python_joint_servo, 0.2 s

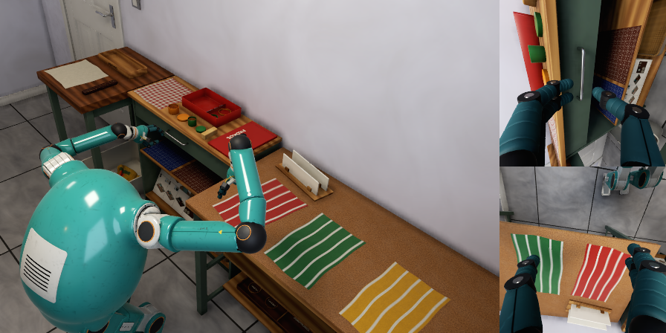R joints -9 108 73 118 121 -111 -42, 336 -360 1041, 1 -2 -100, 1 100 -2, 126, tips 0 -75 146, 12 74 147, -12 74 147. L joints 44 67 -11 103 45 -44 25, 666 353 833, 84 -17 -52, -51 11 -85, 28, tips 0 23 145, 12 -22 147, -12 -22 147. Torso joints 366. Base. Camera -615 -998 2082, 67 42 -61, 57 -82 5
right.servo_j([-0.165, 1.890, 1.271, 2.056, 2.107, -1.934, -0.740])
right.gripper.move(0.126)
right.move_thumb(0.000, -0.075, 0.146)
right.move_index(0.012, 0.074, 0.147)
right.move_middle(-0.012, 0.074, 0.147)
left.servo_j([0.761, 1.162, -0.190, 1.803, 0.791, -0.774, 0.439])
left.gripper.move(0.028)
left.move_thumb(0.000, 0.023, 0.145)
left.move_index(0.012, -0.022, 0.147)
left.move_middle(-0.012, -0.022, 0.147)
torso.move(0.366)
base.move(0.000, 0.000, 0.000)

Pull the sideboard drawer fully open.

right.servo_j([-0.166, 1.891, 1.270, 2.055, 2.106, -1.933, -0.740])
left.servo_j([0.800, 1.135, -0.221, 1.752, 0.788, -0.761, 0.414])
left.move_index(0.012, -0.022, 0.146)
left.move_middle(-0.012, -0.022, 0.146)
